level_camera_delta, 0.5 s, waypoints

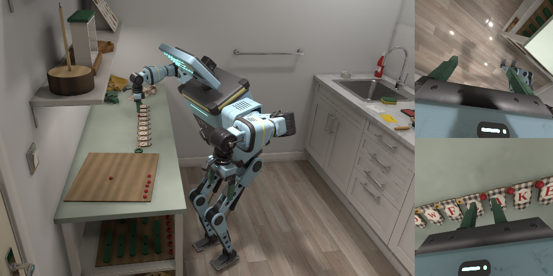R -424 914 2114, 0 100 1, -17 -1 99, 32. L 75 763 1046, 0 100 0, -54 0 84, 110. Base. Camera 977, 2 47 88, 100 -4 0

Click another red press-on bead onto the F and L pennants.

R500500500500500500500 L500500500 B502518500
